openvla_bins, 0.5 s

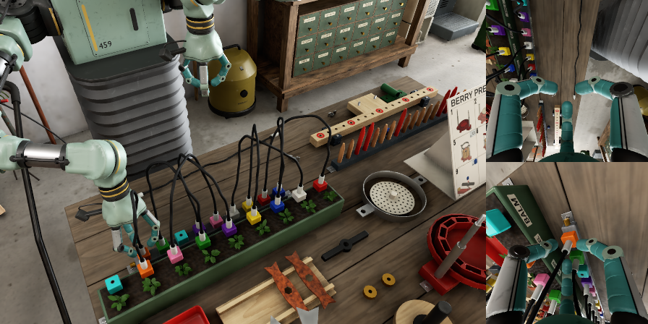R -247 194 840, 17 84 51, 35 -53 77, 34, tips 0 -25 147, 22 13 147, -22 13 146. L -91 -181 871, 0 71 70, -90 -31 31, 31, tips 0 22 133, 21 -12 132, -21 -12 133. Base. Camera 802, 0 -72 -70

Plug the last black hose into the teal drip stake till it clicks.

93 65 125 128 128 128 67 128 128 128 128 128 128 127 128 129 140 134 170 128 159 158 34 128 126 127 125 130 126 131 130 126 128 128 128
